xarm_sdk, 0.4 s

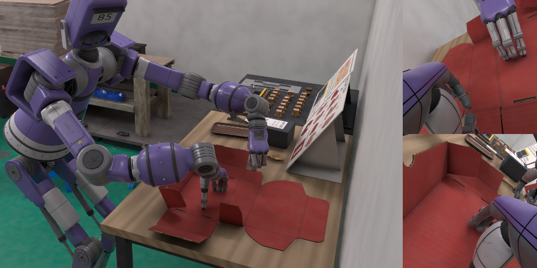R 585 -95 15, 1 1 -100, 2 100 1, 91, tips 15 -8 124, 21 98 126, 4 97 124, -12 99 122. L 672 81 39, 3 -7 -100, -40 91 -8, 1, tips 17 -35 108, 19 -58 108, 6 -43 70, -10 -41 62. Base. Camera 940 -1153 764, -31 85 -43, 93 36 4
right.set_servo_cartesian([584.6, -95.5, 15.3, 179.2, 0.8, 178.9])
right.set_gripper_position(802)
right.move_thumb(14.6, -7.9, 124.0)
right.move_index(21.0, 98.0, 125.6)
right.move_middle(4.0, 97.5, 123.9)
right.move_ring(-12.3, 98.5, 122.0)
left.set_servo_cartesian([672.3, 81.4, 38.6, -175.6, 0.1, -156.0])
left.set_gripper_position(7)
left.move_thumb(17.1, -34.6, 107.5)
left.move_index(18.6, -57.6, 108.2)
left.move_middle(6.0, -43.3, 70.3)
left.move_ring(-9.9, -41.1, 62.4)
base.move(0.0, 0.0, 0.0)

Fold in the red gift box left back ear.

right.set_servo_cartesian([583.4, -97.3, 3.0, 180.0, 0.2, 178.9])
right.set_gripper_position(771)
right.move_thumb(15.0, -4.3, 124.8)
right.move_middle(3.9, 97.6, 125.2)
right.move_ring(-12.3, 98.7, 122.0)
left.set_servo_cartesian([669.7, 103.2, 26.9, -173.5, -0.1, -156.5])
left.set_gripper_position(257)
left.move_thumb(14.7, -16.5, 106.7)
left.move_index(15.5, -78.2, 107.6)
left.move_middle(6.3, -43.9, 74.4)
left.move_ring(-10.0, -40.2, 66.3)
